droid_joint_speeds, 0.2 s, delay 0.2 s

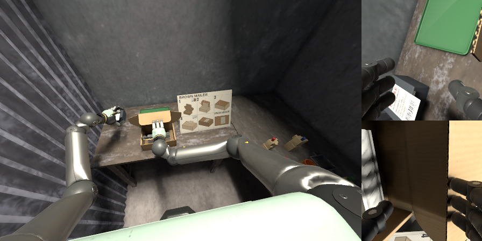R joints 49 13 -99 90 47 -70 52, 623 48 176, 88 4 -48, 48 2 88, 68, tips 0 -44 144, 23 41 147, 0 42 147, -23 43 146. L joints 29 12 16 72 -53 -47 46, 759 297 196, 70 -30 -65, -71 -25 -66, 63, tips 0 41 144, 23 -39 147, 0 -40 146, -23 -39 146. Torso joints 921. Base. Camera 133 -11 795, 65 -11 -75, -17 -99 0

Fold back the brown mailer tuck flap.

[-0.90, 0.03, 1.58, 0.37, -1.31, -0.02, -0.17, 0.51, 0.000, 0.006, 0.002, 0.000, 0.000, 0.000, 0.000, -0.006, -0.003, 0.000, -0.006, 0.004, 0.00, 0.00, 0.00, -0.01, 0.00, 0.01, 0.00, 0.49, 0.000, 0.000, 0.000, 0.000, 0.000, 0.000, 0.000, 0.000, 0.000, 0.000, 0.000, 0.000, 0.000, 0.000, 0.000, 0.00]
